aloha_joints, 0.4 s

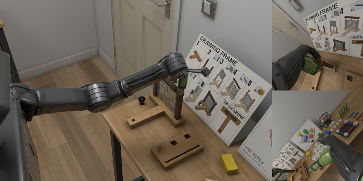R joints 9 72 9 131 -114 56 -68, 470 -268 349, 46 81 -37, 78 -57 -27, 96, tips 15 -12 123, 21 106 124, 4 106 125, -13 107 122, -28 104 102. L joints 64 11 -22 57 -6 -99 58, 669 294 198, 1 -2 -100, -56 -83 1, 26, tips 15 -26 124, 24 -67 125, 7 -68 125, -10 -41 65, -21 -39 59. Torso joints 443. Base. Camera 199 -534 1052, 24 70 -68, 94 -33 -1
[1.117, 0.195, -0.378, 1.003, -0.107, -1.726, 1.019, 0.27, 0.015, -0.026, 0.124, 0.024, -0.067, 0.125, 0.007, -0.068, 0.125, -0.010, -0.041, 0.065, -0.021, -0.039, 0.059, 0.154, 1.259, 0.164, 2.280, -1.988, 0.973, -1.195, 1.00, 0.015, -0.012, 0.123, 0.021, 0.106, 0.124, 0.004, 0.106, 0.125, -0.013, 0.107, 0.122, -0.028, 0.104, 0.102, 0.443, 0.000, 0.000, 0.000]

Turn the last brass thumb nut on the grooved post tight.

[1.115, 0.193, -0.374, 1.005, -0.117, -1.725, 1.001, 0.07, 0.017, -0.042, 0.119, 0.023, -0.060, 0.123, 0.006, -0.060, 0.122, -0.010, -0.040, 0.064, -0.020, -0.039, 0.057, 0.155, 1.260, 0.164, 2.284, -1.990, 0.975, -1.191, 1.00, 0.015, -0.012, 0.123, 0.021, 0.106, 0.124, 0.004, 0.106, 0.125, -0.013, 0.107, 0.122, -0.028, 0.104, 0.102, 0.443, 0.000, 0.000, 0.000]
